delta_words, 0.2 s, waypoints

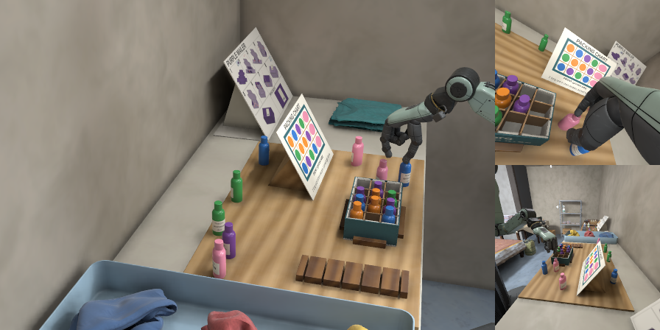R 408 768 1536, -5 100 2, -81 -5 58, 16, tips 19 32 148, 20 81 150, 8 52 89, -13 49 80. Base. Camera 908, 0 46 89, 100 0 0

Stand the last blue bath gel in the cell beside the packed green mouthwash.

R right 18 down 2 away 26 tipaway 1 cw 14 open 1t500500500i500500500m500500500r500500500 B500500500
